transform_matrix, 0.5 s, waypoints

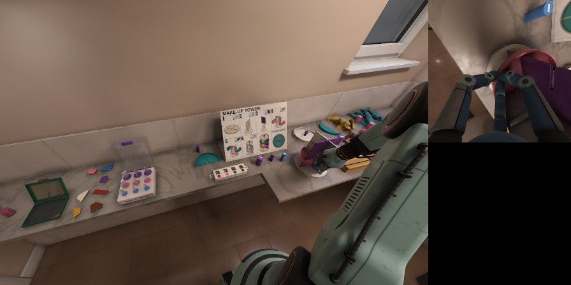R 352 -424 90, 31 3 -95, 67 -71 20, 0, tips 0 -10 145, 6 3 146, -4 4 145. Base. Head -14 44. Camera 48 190 685, 70 -17 -70, -24 -97 0
matrix: 0.673 0.671 0.312 0.352 0.699 -0.715 0.030 -0.424 0.244 0.198 -0.949 0.090; gripper: 0.000; thumb: 0.000 -0.010 0.145; index: 0.006 0.003 0.146; middle: -0.004 0.004 0.145
base: 0.000 0.000 0.000
head: -0.241 0.769

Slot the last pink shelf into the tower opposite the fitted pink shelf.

matrix: 0.672 0.670 0.314 0.352 0.699 -0.715 0.030 -0.424 0.245 0.199 -0.949 0.090; gripper: 0.014; thumb: 0.000 -0.016 0.147; index: 0.012 0.007 0.146; middle: -0.013 0.007 0.147
